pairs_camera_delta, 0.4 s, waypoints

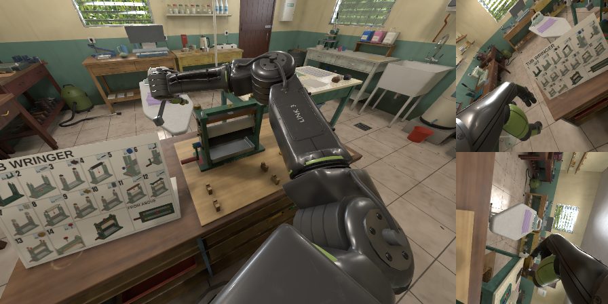R -190 -216 642, 44 -6 90, -85 -35 39, 8, tips 16 31 124, 16 64 125, 7 45 62, -10 43 56, -22 41 51. L -465 172 87, 0 74 67, 44 60 -67, 40, tips 14 -20 124, 24 -74 126, 7 -75 125, -10 -40 66, -22 -40 59. Base. Head -41 42. Camera 527, 0 -74 -67

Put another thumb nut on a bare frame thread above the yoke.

R: position x=+35 y=-13 z=-77 rotation rx=-0.5 ry=-16.1 rz=-14.8 grip=-8 thumb thumb_x=+1 thumb_y=+16 thumb_z=-5 index index_x=+2 index_y=-16 index_z=-5 middle middle_x=+0 middle_y=+0 middle_z=+0 ring ring_x=+0 ring_y=+0 ring_z=+0 little little_x=+0 little_y=+0 little_z=+0 | L: position x=+0 y=+0 z=+0 grip=+1 thumb thumb_x=+0 thumb_y=+0 thumb_z=+0 index index_x=+0 index_y=+0 index_z=+0 middle middle_x=+0 middle_y=+0 middle_z=+0 ring ring_x=+0 ring_y=+0 ring_z=+0 little little_x=+0 little_y=+0 little_z=-1 | base forward=+0 left=+0 turn_left=+0.0
